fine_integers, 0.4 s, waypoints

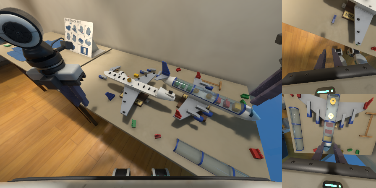R 376 -443 194, 0 1 -100, 81 -59 -1, 40. L 378 246 159, 0 -1 -100, -2 -100 1, 25. Base. Head 0 49. Camera 148 0 475, 66 0 -75, 0 -100 0
37615,-44268,19419,-27894,-14244,-41,3981,37779,24554,15924,31338,-270,-31,2510,0,0,0,-11,8514

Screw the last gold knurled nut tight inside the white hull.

40799,-56389,13552,-23746,-20539,0,3981,37765,24509,15910,31373,-268,-16,2510,-3,2,-2,-24,8506
